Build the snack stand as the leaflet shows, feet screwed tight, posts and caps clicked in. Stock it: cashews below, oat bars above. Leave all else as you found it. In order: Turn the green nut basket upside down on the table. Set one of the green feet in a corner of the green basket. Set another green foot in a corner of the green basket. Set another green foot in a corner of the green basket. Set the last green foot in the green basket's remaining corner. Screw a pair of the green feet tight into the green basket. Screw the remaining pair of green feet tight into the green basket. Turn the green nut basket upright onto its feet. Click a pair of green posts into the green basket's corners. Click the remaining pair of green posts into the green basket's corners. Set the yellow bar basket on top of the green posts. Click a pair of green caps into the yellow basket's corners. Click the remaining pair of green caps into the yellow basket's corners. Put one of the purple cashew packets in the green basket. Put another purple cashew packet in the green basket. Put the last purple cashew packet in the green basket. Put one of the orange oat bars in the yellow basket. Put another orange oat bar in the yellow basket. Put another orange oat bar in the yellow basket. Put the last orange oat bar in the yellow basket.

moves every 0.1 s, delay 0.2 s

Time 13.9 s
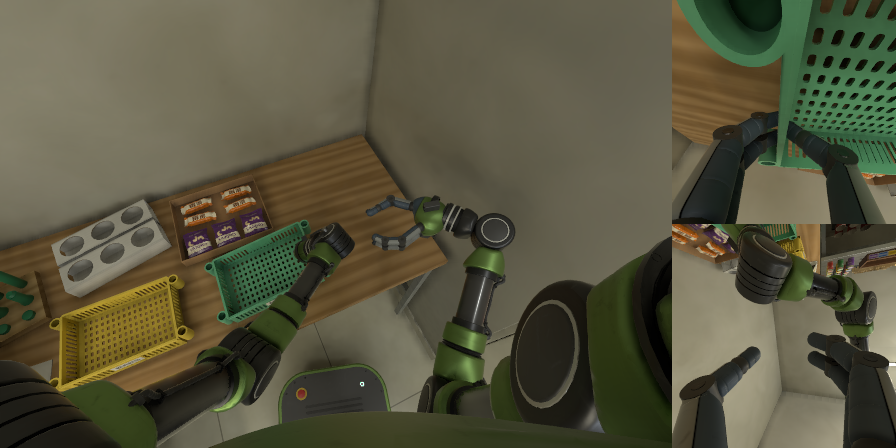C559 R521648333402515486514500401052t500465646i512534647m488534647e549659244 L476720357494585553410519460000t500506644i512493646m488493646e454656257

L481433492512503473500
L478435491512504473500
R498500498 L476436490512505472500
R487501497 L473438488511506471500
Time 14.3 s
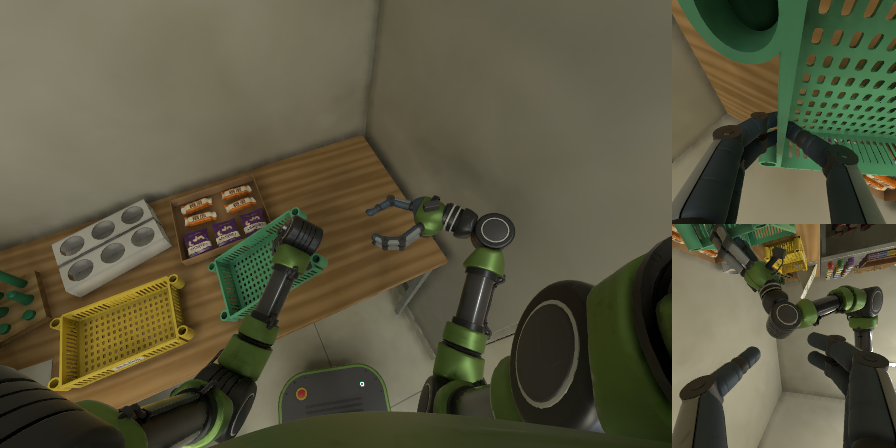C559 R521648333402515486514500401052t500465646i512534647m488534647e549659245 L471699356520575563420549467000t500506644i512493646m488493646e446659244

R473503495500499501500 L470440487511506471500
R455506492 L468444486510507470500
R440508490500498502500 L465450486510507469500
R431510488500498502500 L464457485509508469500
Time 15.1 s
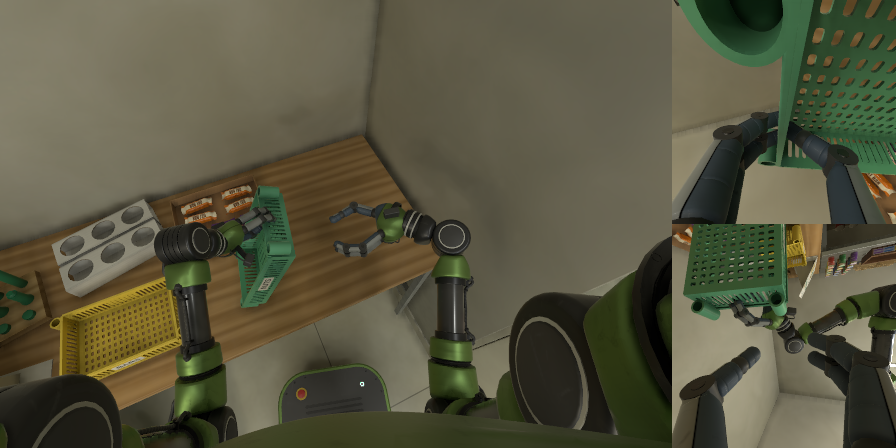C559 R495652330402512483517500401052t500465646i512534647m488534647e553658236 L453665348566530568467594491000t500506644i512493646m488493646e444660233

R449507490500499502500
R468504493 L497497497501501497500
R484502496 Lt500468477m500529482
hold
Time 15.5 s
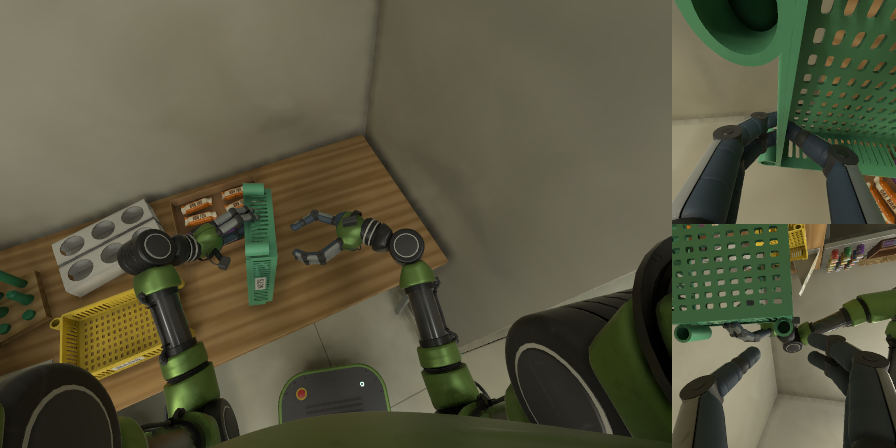C559 R475655326402510481519500402052t500465646i512534647m488534647e558658237 L447661345573516566482598496000t500506644i512493646m488493646e444660234

hold
hold
R500499499
hold
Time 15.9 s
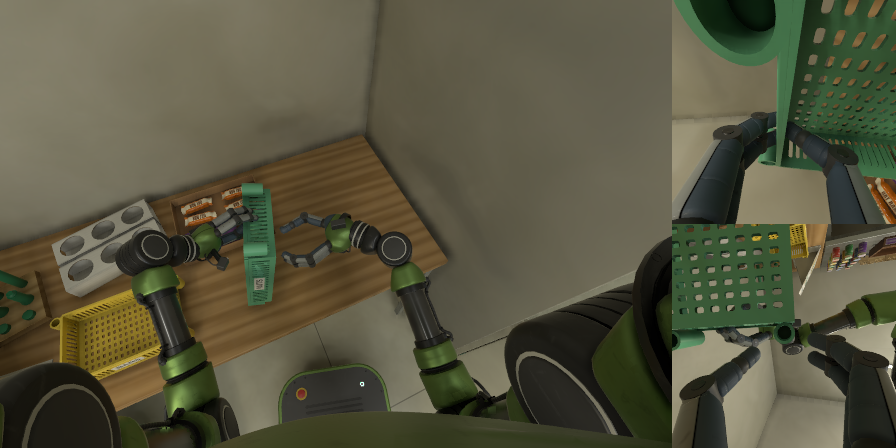C559 R472655326402509481519500402052t500465646i512534647m488534647e558658237 L447661345574515566483598497000t500506644i512493646m488493646e444660234

L501499499
R501499500 L502498499
hold
hold
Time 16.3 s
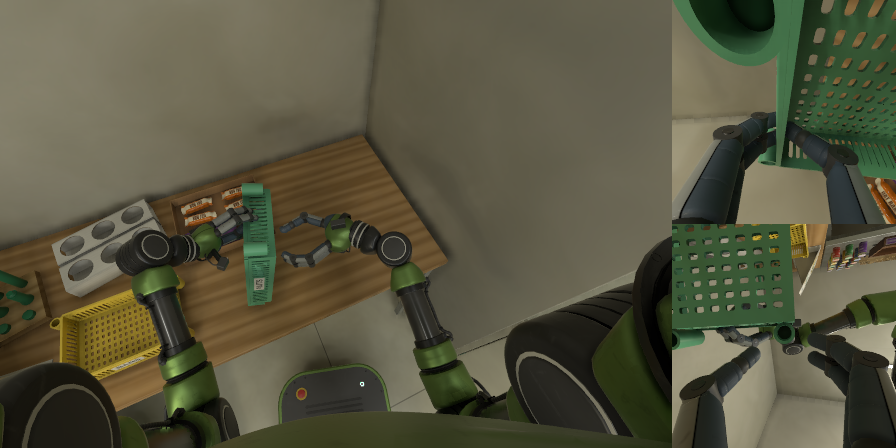C559 R472655326402509481519500402052t500465646i512534647m488534647e558658237 L447661345574515566483598497000t500506644i512493646m488493646e444660234

hold
hold
R494499497499500500500
R487500496
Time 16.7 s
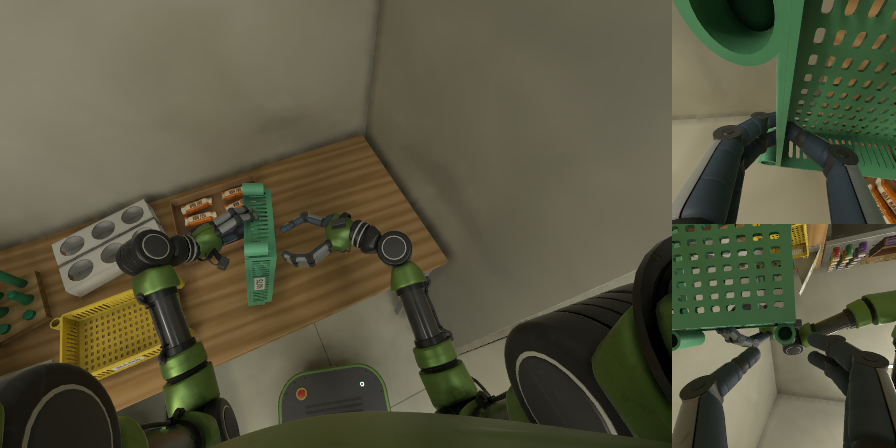C559 R472655326402509481519500402052t500465646i512534647m488534647e558658238 L447661345574515566483598497000t500506644i512493646m488493646e444660234

R477500495499500501500
R470501494499500501500
R468501493
R469502493
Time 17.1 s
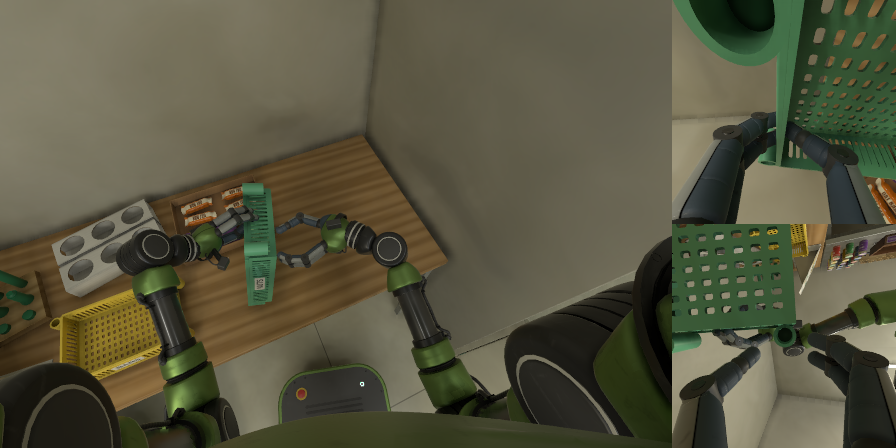C559 R468655325402509481519499402052t500465646i512534647m488534647e558659239 L447661345574515566483598497000t500506644i512493646m488493646e444660234

R475502494
R481501495t500504500i500496500m500496500
R489501497t500505500i500495500m500495500
R495500498t500505500i500495500m500495500
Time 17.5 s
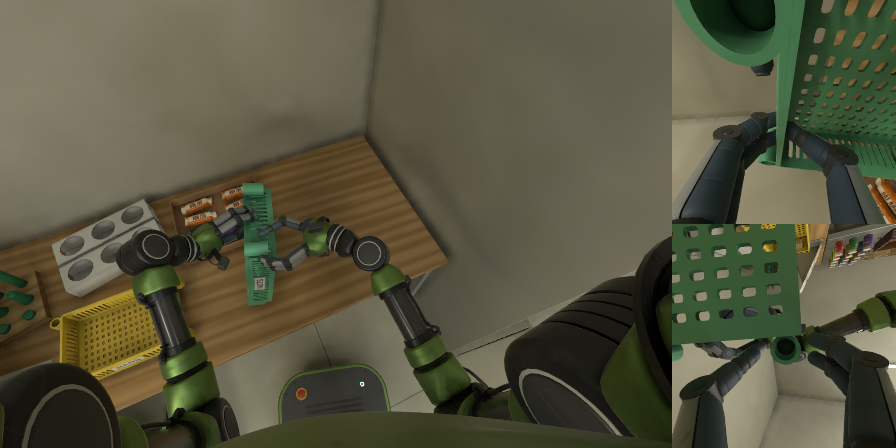C559 R458656324402508481519499402052t500465646i512534647m488534647e559659242 L447661345574515566483598497000t500506644i512493646m488493646e444660234

Rt500505500i500495500m500495500
Rt500505500i500495500m500495500
Rt500506500i500495500m500495500
Rt500505500i500495500m500495500
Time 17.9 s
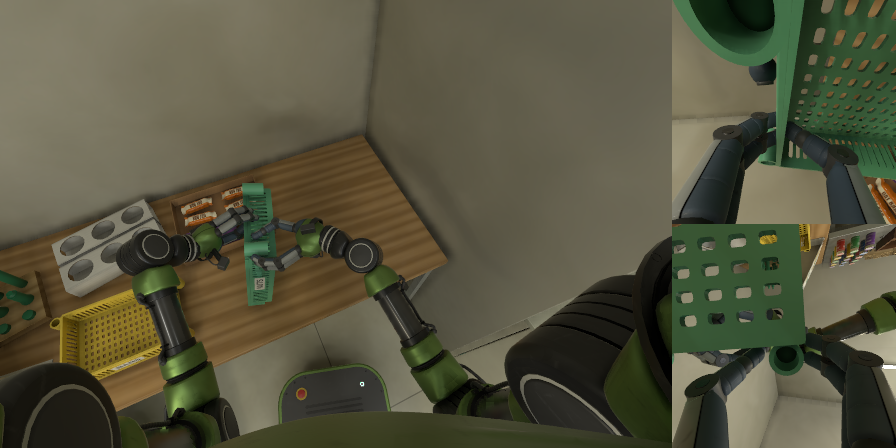C559 R456656323402508481519499402040t500471646i512528647m488528647e559659243 L447661345574515566483598497000t500506644i512493646m488493646e444660234

Rt500505500i500495500m500495500 Li500530481
Rt500505500i500495500m500495500
Rt500505500i500500499m500495500
R500499499t500501500i500499500m500499500
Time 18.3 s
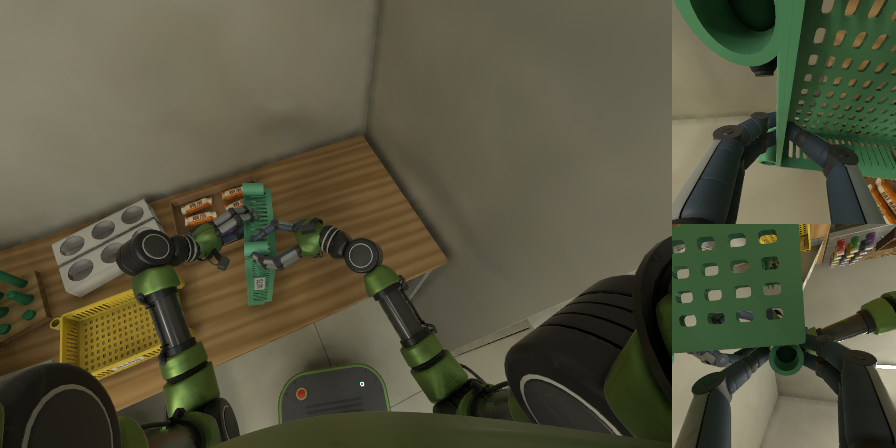C559 R456656323402508481519499402028t500478646i512523647m488522647e559659243 L447661345574515566483598497000t500506644i512493646m488493646e444660234

Rt500515494i500487496m500488496
Rt500529485i500475491m500476490
Rt500538476i500467485m500468484
Rt500532482i500472488m500473488 Lt500475484i500523487m500523487
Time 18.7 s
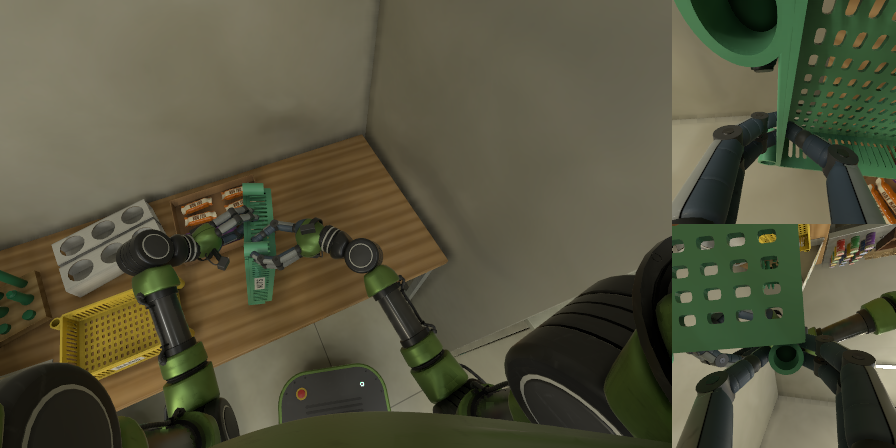C559 R456656323402508481519499402023t500481645i512521646m488520647e559659243 L447661345574515566483598497000t500506644i512494646m488493646e444660234

Rt500525487i500476490m500478491 Lt500491496i500508497m500508497
Ri500477491m500479492 Lt500501500i500499500m500499500
L500500499t500502500i500498500m500498500
Lt500502500i500497500m500497500
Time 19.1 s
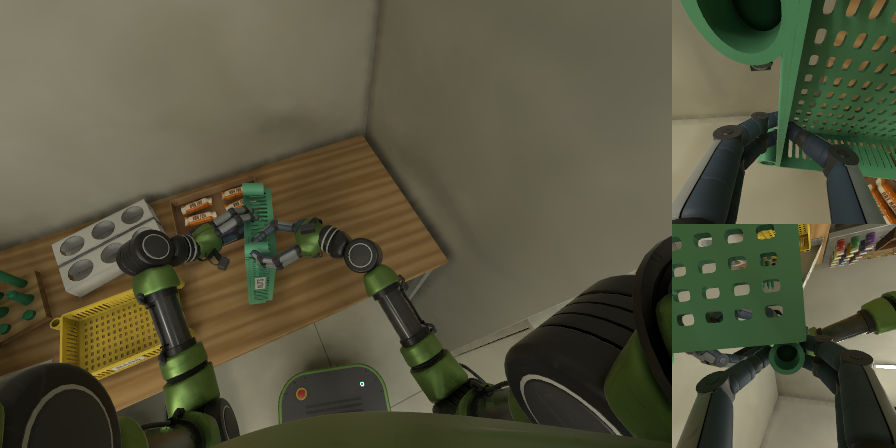C559 R456656323402508481519499402021t500482644i512521646m488519646e559659243 L447661345574515566483598497000t500508644i512493646m488493646e444660234

Lt500503500i500496500m500496500
Rt500527487i500475490m500477491 Lt500513500i500487500m500487500
Rt500530484i500472488m500474489 Lt500516500i500487500m500488500
Rt500533481i500469486m500472487 L501499498t500511500
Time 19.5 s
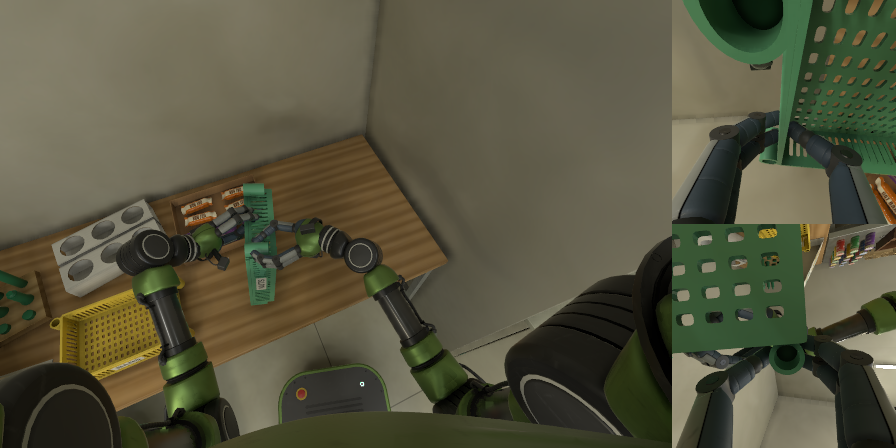C559 R456656323402508481519499402021t500482644i512521646m488519646e559659243 L447661345574515566483598497006t500512645i512489646m488489646e444660234

Rt500534479i500468485m500472486 Lt500504500m500495500
L500499497t500500501
Ri500467484 L492498491
L483496483
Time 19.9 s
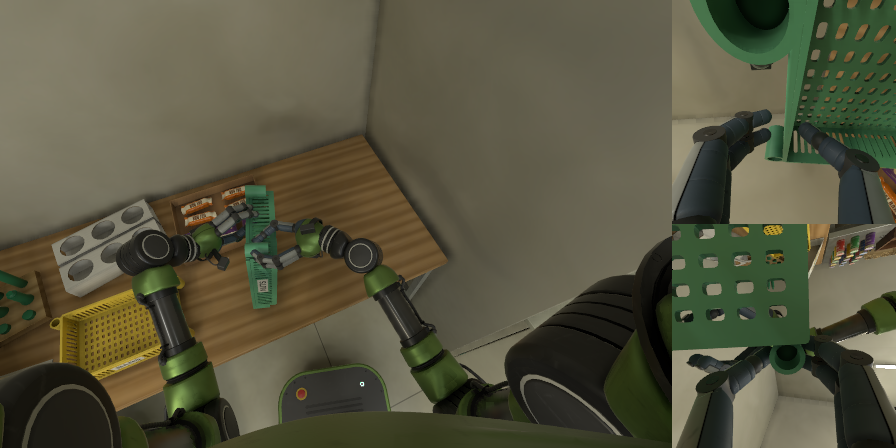C559 R456656323402508481519498402020t500483644i512521646m488518646e559659243 L447661345574515566483598497030t500525645i512478646m488478646e444660234

L470494473
L461495465500500503500t500504500i500495500m500495500
R502498500502500495500 L454504461498502514500t500508500i500492500m500492500
R503498502503500488500 L450516459495503526500t500507500
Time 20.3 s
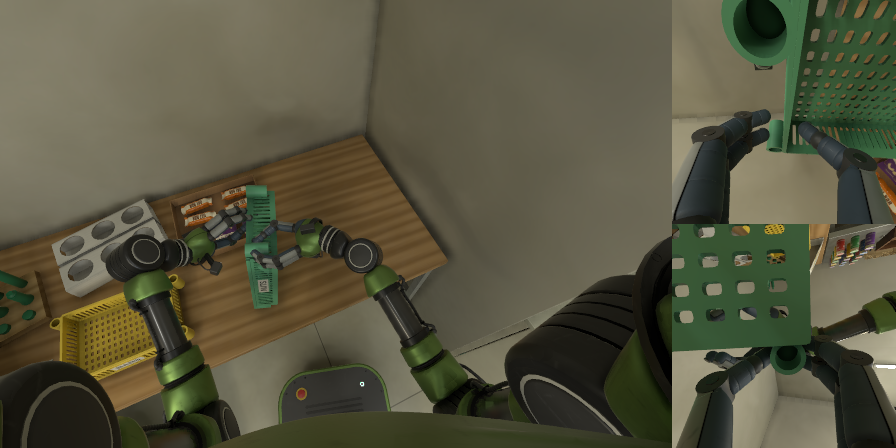C559 R456656323402508481519498402020t500483643i512521646m488518646e559659243 L441660340574515566483598496031t500525646i512477646m488477646e445660233

R505496505505501480500 L449526459492506537500
R506497508506501474500 L448533460489508543500
R506500510506502470500 L448537460486511546500
R506506511506502468500 L447538461483513547500
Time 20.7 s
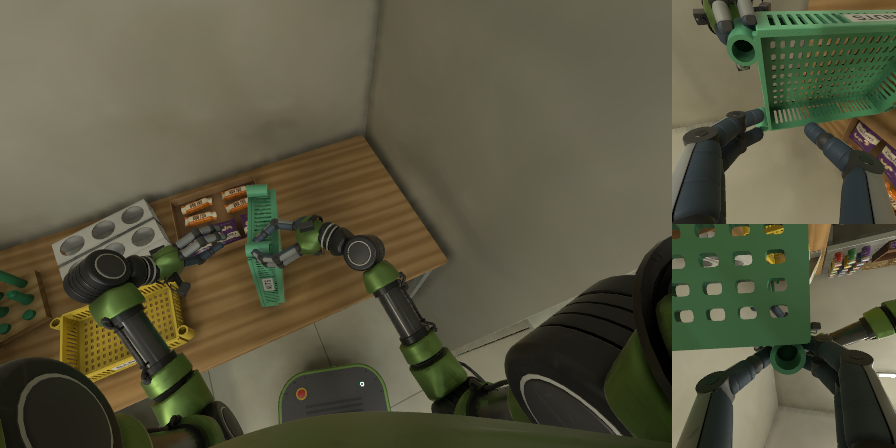C559 R457656324404522482519499402020t500483644i512521646m488518646e557659245 L425665327569538562456590493045t500532646i512470646m488469646e446660233

R505514511506502468500 L448539461479515546500
R504523511506502468500 L449538462477516545500
R503533511506501467500 L450538462474517544500
R503545510505501466500t500530484i500469486m500473488 L452537464472517542500
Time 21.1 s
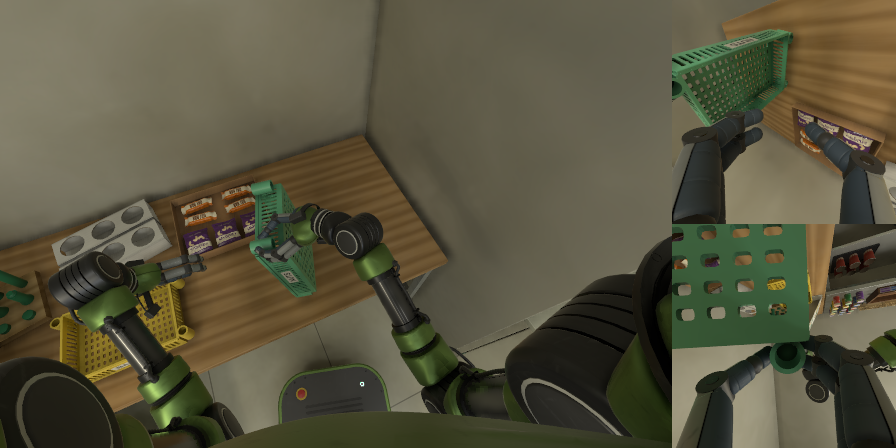C559 R458659328417554486517500401020t500483643i512521647m488519646e553660253 L408679314547578542418556488046t500532646i512469646m488469646e447659231

R505563511505501464500t500533480i500468485m500469487 L458533470473515537500
R506581512504501463500m500468487 L466528479477512530500
R502502505499500502500 L513492515507496490500
hold
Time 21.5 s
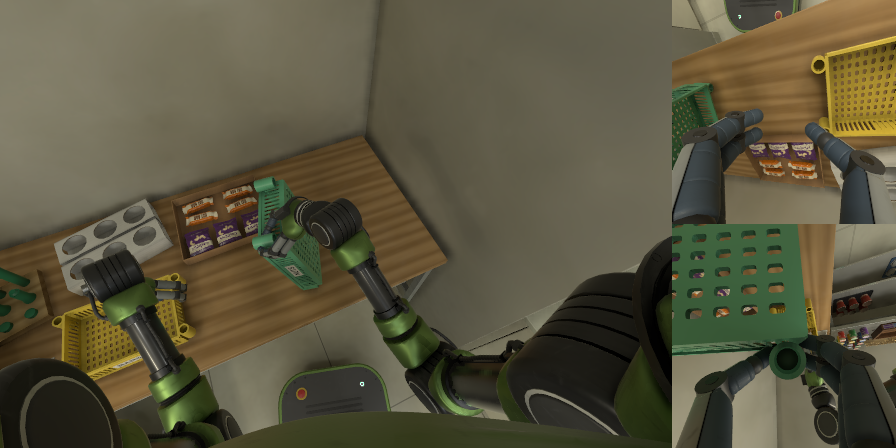C559 R458663333433574491516502401023t500483643i512523646m488522646e548660262 L393691304513599511401514494046t500532646i512469646m488469646e449660232

hold
hold
hold
R500500497
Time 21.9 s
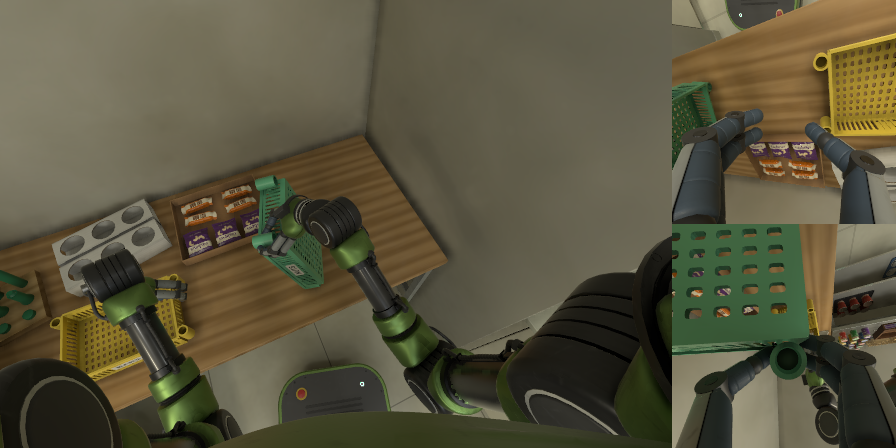C559 R458662331432573490515500401023t500483643i512523646m488523646e547659259 L397688306523595520404526491046t500532646i512469646m488469646e448659230

R500499498
R500493498 L501499499
R500486499501499499500
R502484499501499496500
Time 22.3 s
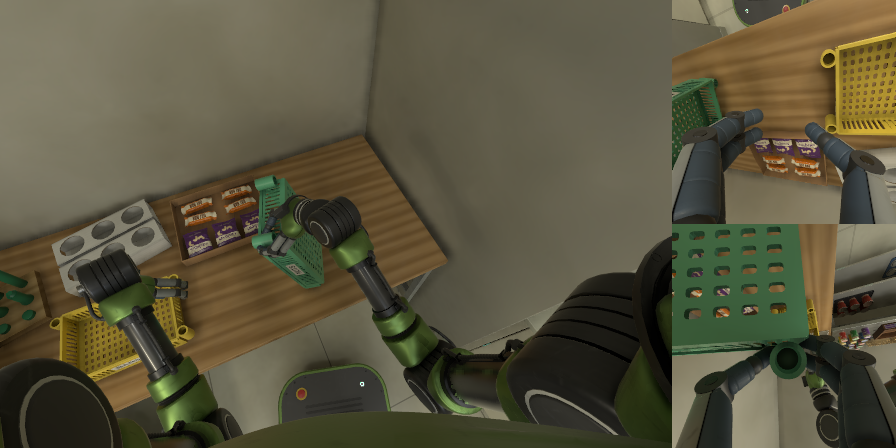C559 R458662331432573490515500401023t500483643i512523646m488522646e547659259 L397687306525595521404527491046t500532646i512469646m488469646e448659230

R505488498502498491500t500533481i500468486m500469487
R507499497503497485500
R509509497503496480500t500534480i500467485m500467486
R510520497503495477500
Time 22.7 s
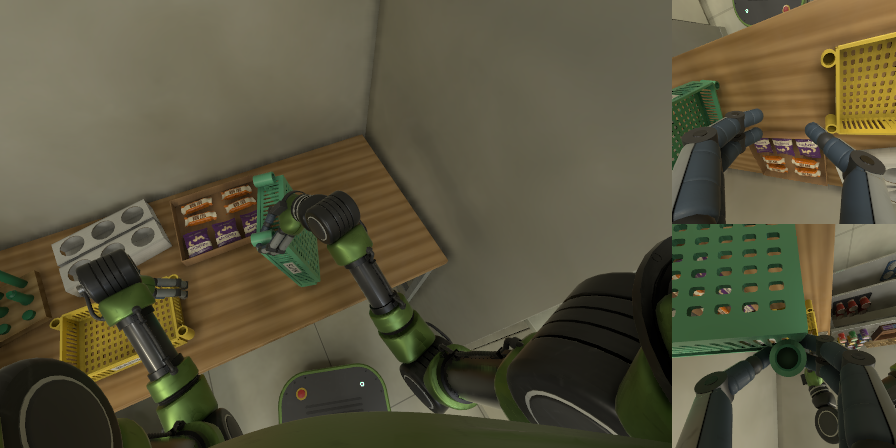C559 R458659331437577490517500401023t500483643i512523647m488522646e544659262 L397687306525595521404527491046t500532646i512469646m488469646e448659230

R510526497504495476500t500531483i500469487m500470488
R510532497504495476500
R509536497505495476500t500527487i500474490m500474491
R509541497505496476500t500525488i500475490m500476492
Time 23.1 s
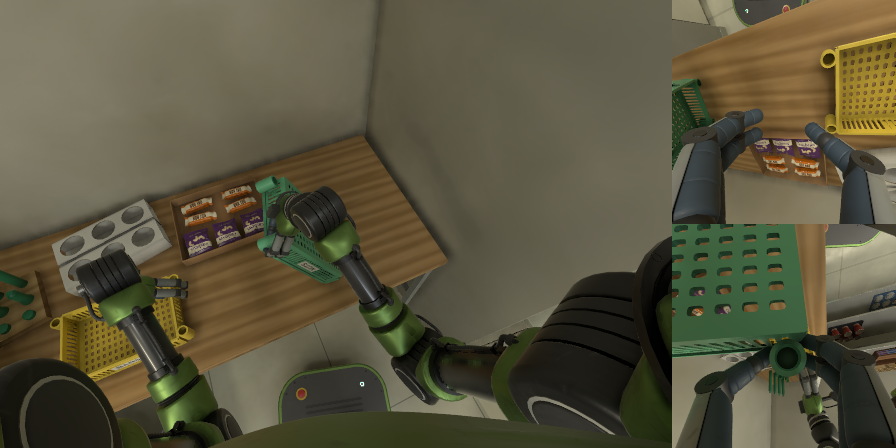C559 R462666330457590490522499402023t500483643i512523647m488522646e541658265 L397687306525595521404527491046t500532646i512469646m488469646e448659230

R508545497505496476500
R507550496505497477500t500527486i500474490m500475491
R506554497505497478500
R506556497505497479500t500531483i500471488m500472489
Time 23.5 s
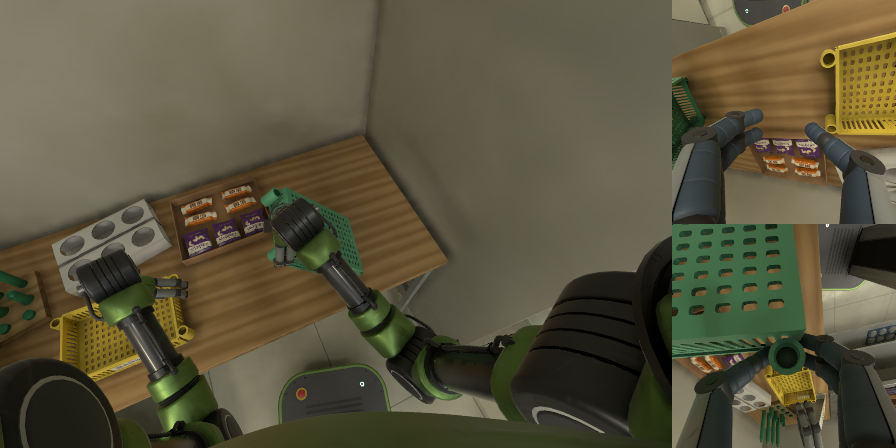C559 R465679330483598493526498403024t500482643i512523647m488522646e539658265 L397687306525595521404527491046t500532646i512469646m488469646e448659230

R505557498505497480500t500527487i500475490m500475491
R504557497505498481500t500527486i500474490
R503557498505498481500t500531483i500471488m500472489
R503558498505498482500t500534480i500469486m500469487
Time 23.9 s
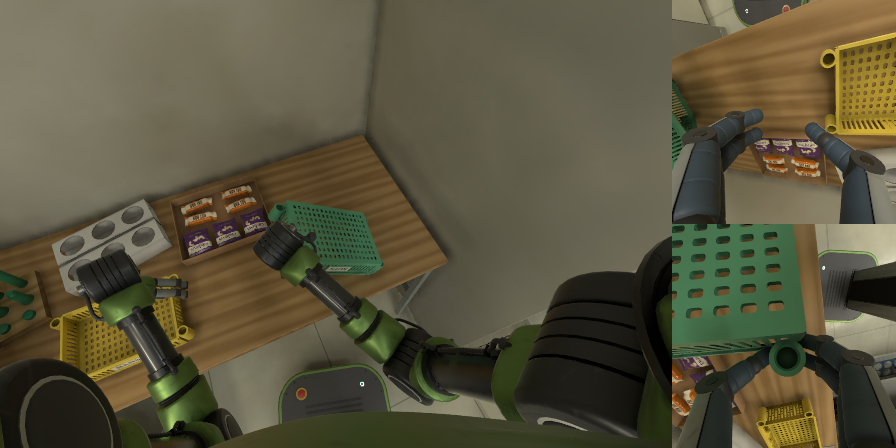C559 R467698330506600498528496404023t500482643i512523647m488522646e537658264 L397687306525595521404527491046t500532646i512469646m488469646e448659230

R503558498505498482500t500535479i500467485m500468486
R502556497505499483500
R501553498505499484500t500532482i500470487m500470488
R501547498505499486500t500535479i500467485m500468486
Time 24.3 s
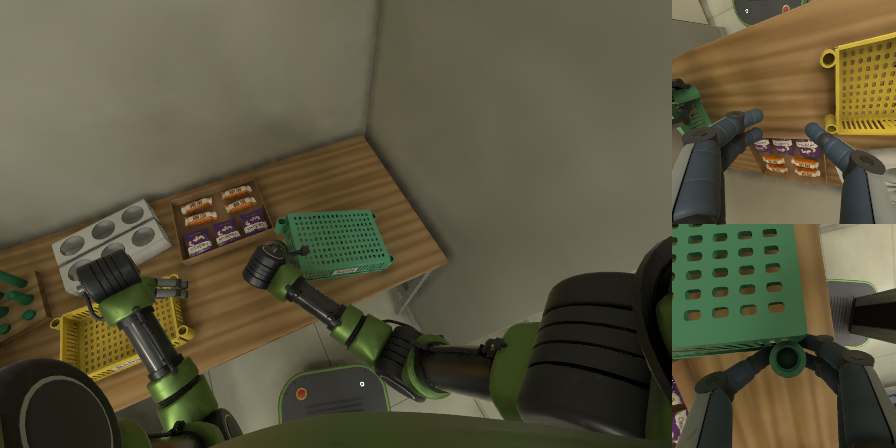C559 R468716329527596503529495405023t500483643i512523647m488522646e531656266 L397687306525595521404527491046t500532646i512469646m488469646e448659230

R501541498504499487500
R501536498504500489500t500531482i500471487m500471488
R501532498503500490500t500526487i500475490m500475491
R501527499503500492500t500525488i500476491m500476491 L501499499
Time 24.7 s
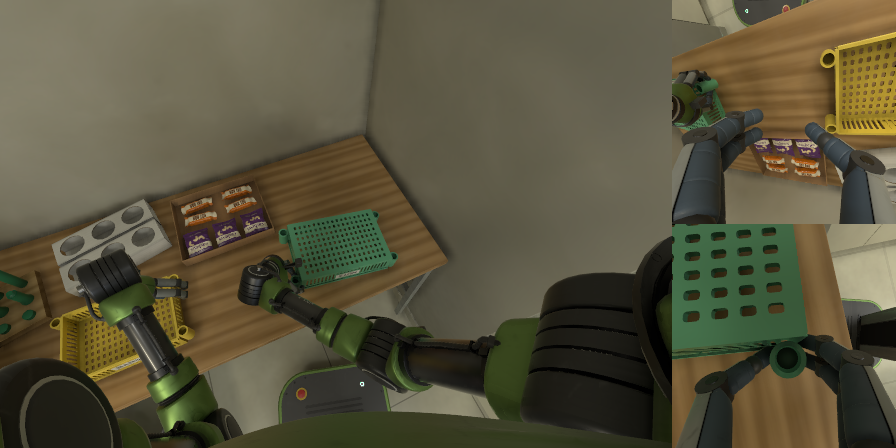C559 R468732329542590508529495405023t500483643i512523647m488522646e521652269 L397688306525595521404527491046t500532646i512469646m488469646e448659230

R501521499502500493500t500529485i500473489m500473489
R501513499t500525488i500476491m500476491
hold
R502504498t500529485i500473489m500473489
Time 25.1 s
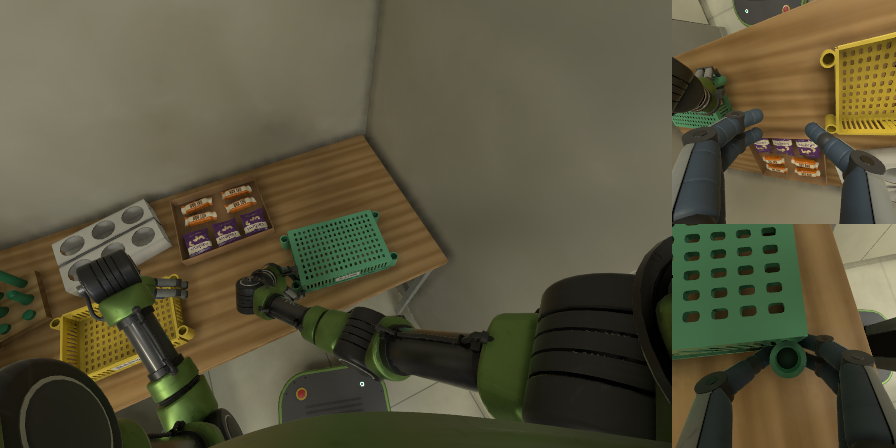C559 R469740329551585511529495404023t500483643i512523647m488522646e511647273 L398687306525595521404527491046t500532646i512469646m488469646e448659230

Rt500532482i500470487m500470487
Rt500535479i500467485m500467485
hold
R503503498t500521491i500481494m500481494
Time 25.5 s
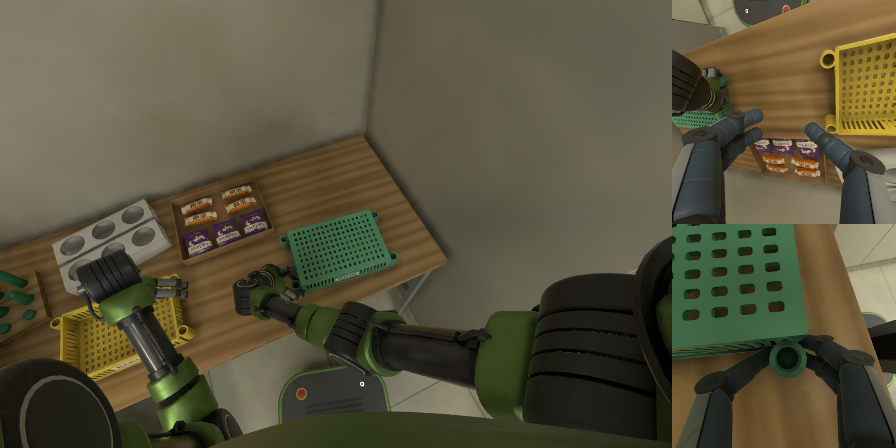C559 R468740330552585511529495404023t500483643i512523647m488522646e510647274 L397688307525595521404527491046t500532646i512469646m488469646e448659230

R503501498t500502500i500498500m500498500
R504500498t500499500i500501500m500501500
Rt500497500i500502500m500502500
Rt500497500i500503500m500503500
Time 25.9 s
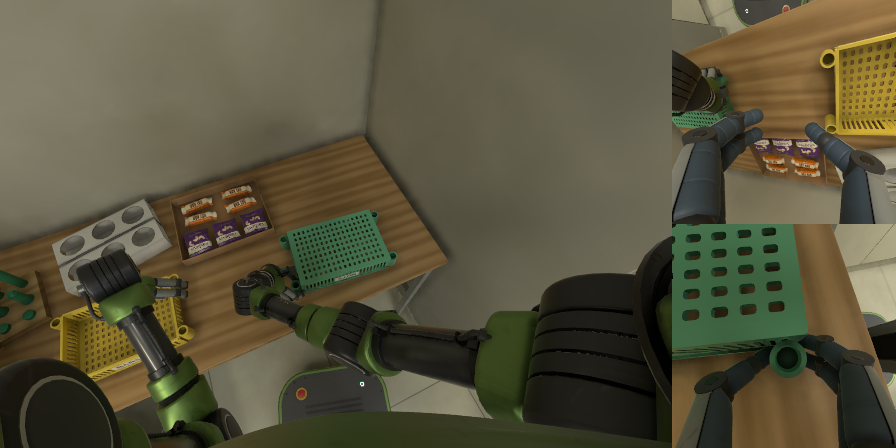C559 R468740330552585511529495404025t500482644i512524647m488523647e510647274 L397688306525595521404527491046t500532646i512469646m488469646e448659230

R502499499t500492501i500507500m500507500
Rt500485501i500509499m500509499
Rt500483501m500507499
R498495499t500486501m500504500
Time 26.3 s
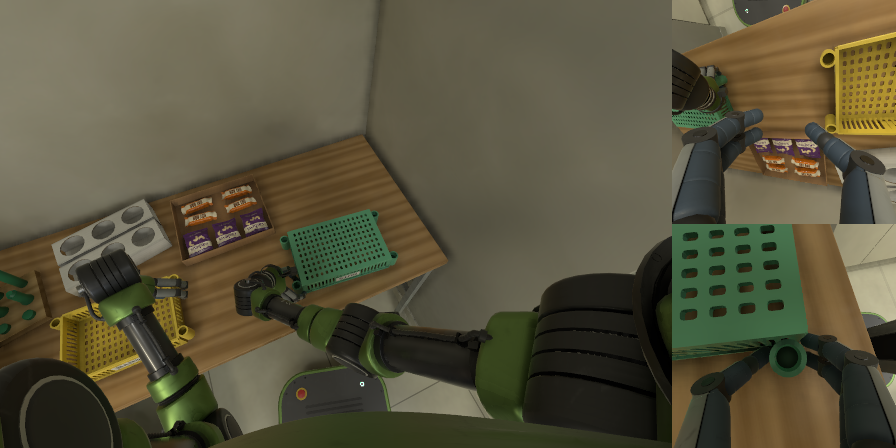C559 R469740329552585511529495404036t500476644i512529647m488529647e511647273 L397687306525595521404527491046t500532646i512469646m488469646e448659230

R493486498t500490501i500501500
R486474496t500498500
R479463495t500504500
R476457495497504504500t500506500i500496500m500496500
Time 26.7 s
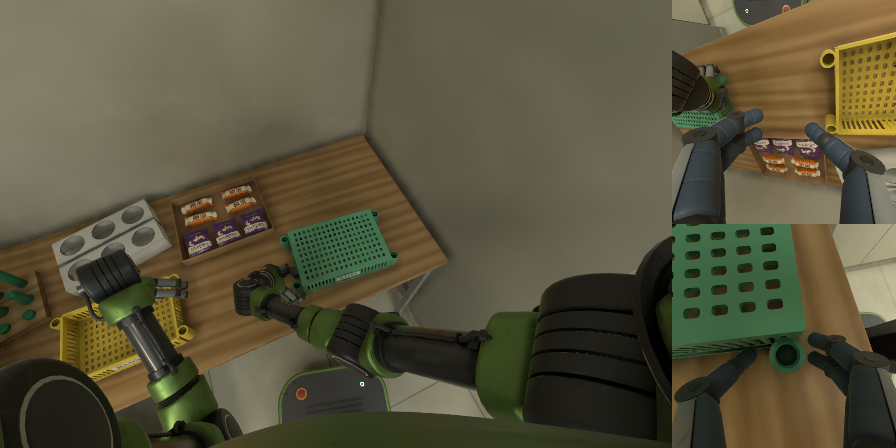C559 R467738329551585511529495404058t500459645i512534646m488534646e511648273 L397687306525595521404527491046t500532646i512469646m488469646e448659230

R478458499490511511500t500502500i500501500m500501500
R481463504483519520500t500502500m500501500
R485468508477526527500i500502500
R488471510474530531500
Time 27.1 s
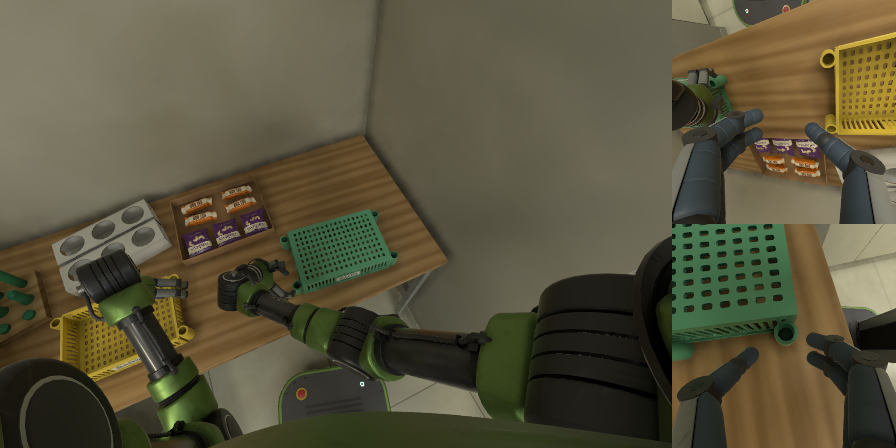C559 R460726328546589503523491403053t500463645i512533647m488533647e512648274 L398687306525595521404527491046t500532646i512469646m488469646e448659230

R489473511473532533500
R489474510472532534500
R489474509472532534500
R489474509472533534500
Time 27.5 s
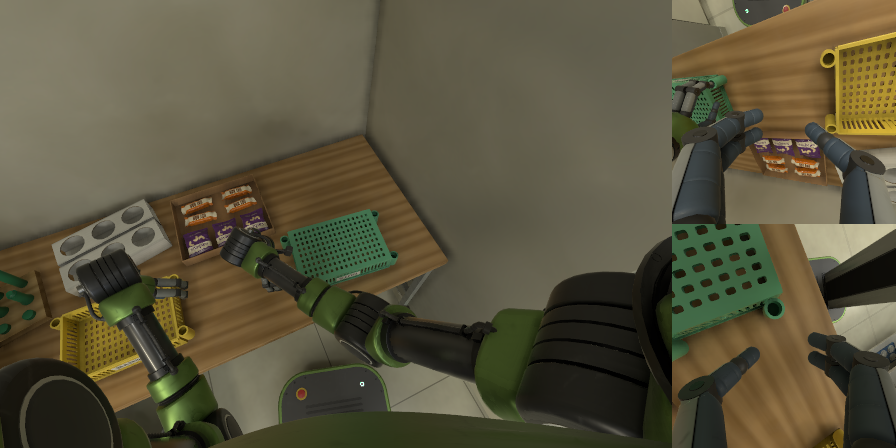C559 R454717330510594467498467406053t500464645i512534647m488534647e518648280 L398687306525595521404527491046t500532646i512469646m488469646e448659230

R489475509472533534500
R489476508471533534500
R489477507471533534500
R489477507472533534500
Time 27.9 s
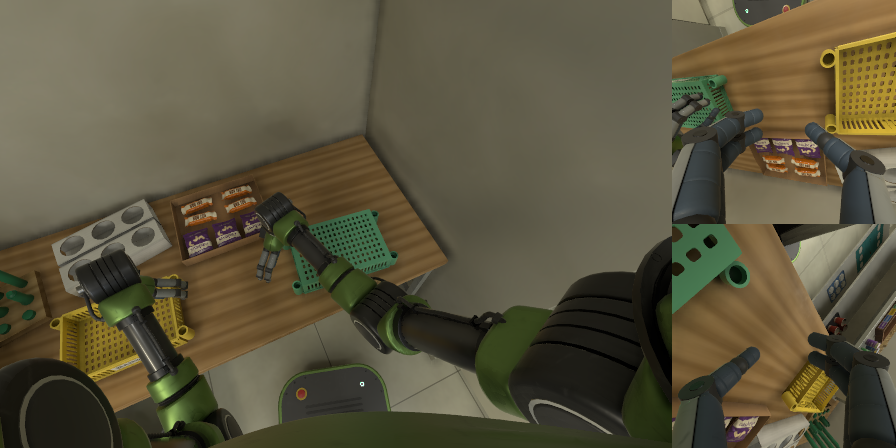C559 R449709332461574445485436424053t500464645i512534647m488534647e526650285 L397687306525595521404527491046t500532646i512469646m488469646e448659230

R489477506472533534500
R489478505474531533500
R490481504477527529500
R493486504482521522500
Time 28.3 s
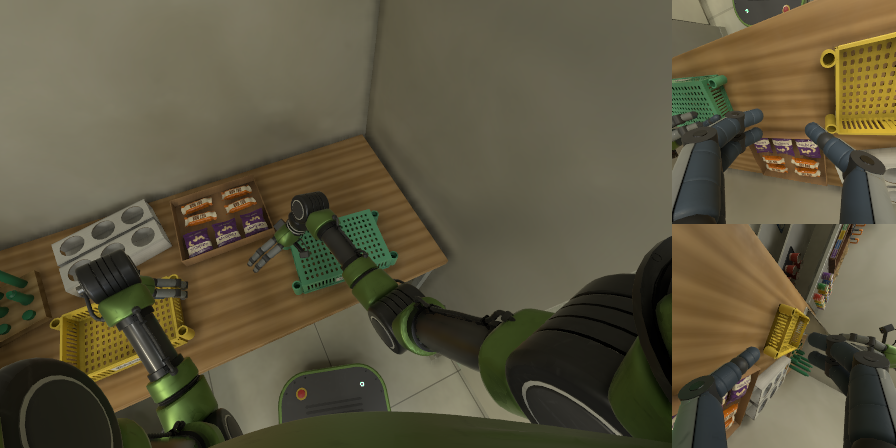C559 R444701334421535450491412454053t500464645i512534647m488534647e534653282 L397687306525595521404527491046t500532646i512469646m488469646e448659229

R496491502
R499496501495506506500
hold
hold
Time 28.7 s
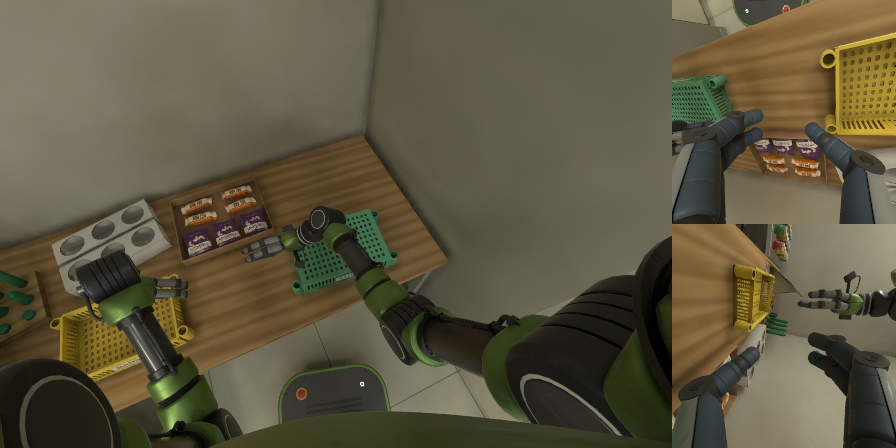C559 R441696336407507465504404472053t500464645i512534647m488534647e537654279 L397687306525595521404527491046t500532646i512469646m488469646e448659230

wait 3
R501499498
hold
R500499498
hold
hold
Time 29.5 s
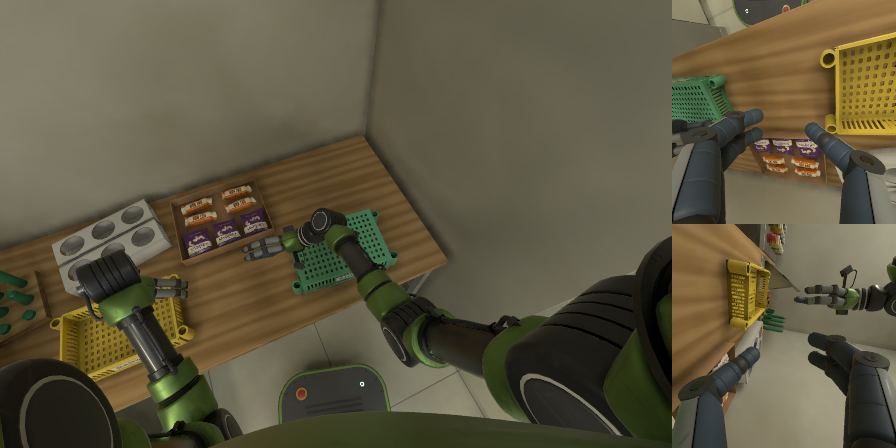C559 R441696336406506466504404473053t500464645i512534647m488534647e537655279 L397687306525595521404527491046t500532646i512469646m488469646e448659230

hold
R501500499
B501505501
B503514501
B507524501
